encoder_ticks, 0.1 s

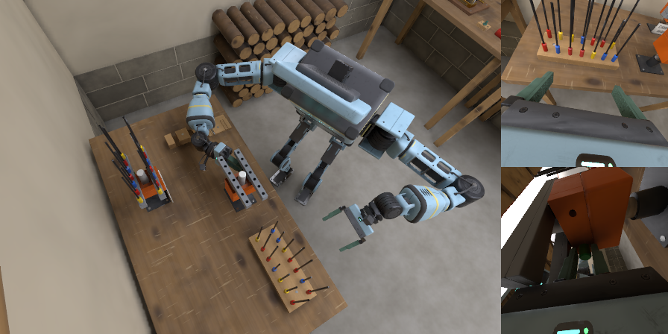R joints 116 54 -94 96 2 52 -14, 533 -114 899, -6 100 0, 0 0 -100, 26. L joints 124 89 -85 133 -109 40 26, 514 312 894, 72 -38 -57, -47 -88 0, 110. Torso joints 264. Base. Camera 948 181 1876, -40 -24 -88, -63 78 7
3372,2661,976,3135,2074,2639,1883,26,3460,3063,1076,3567,806,2505,2341,110,264,0,0,2048

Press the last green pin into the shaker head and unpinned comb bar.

3368,2696,978,3150,2068,2660,1884,26,3460,3063,1076,3567,806,2505,2342,110,264,0,0,2048
